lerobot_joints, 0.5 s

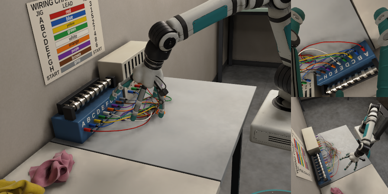R joints -52 15 91 -21 58 56, 488 432 187, 42 4 -91, 90 9 42, 158, tips 0 -90 146, 86 -28 147, 52 72 147, -52 73 146, -85 -28 147. Torso joints 544. Camera -70 1227 666, 50 -75 -43, -85 -52 -8
{"j1.pos": -52.5, "j2.pos": 15.0, "j3.pos": 91.3, "j4.pos": -21.4, "j5.pos": 57.8, "j6.pos": 55.5, "grip.pos": 100, "thumb_x.pos": 0.0, "thumb_y.pos": -90.3, "thumb_z.pos": 146.4, "index_x.pos": 85.8, "index_y.pos": -28.1, "index_z.pos": 146.9, "middle_x.pos": 52.3, "middle_y.pos": 72.0, "middle_z.pos": 146.9, "ring_x.pos": -52.4, "ring_y.pos": 72.9, "ring_z.pos": 146.5, "little_x.pos": -85.3, "little_y.pos": -27.8, "little_z.pos": 146.6, "t1.pos": 543.7}

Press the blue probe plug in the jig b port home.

{"done": true}
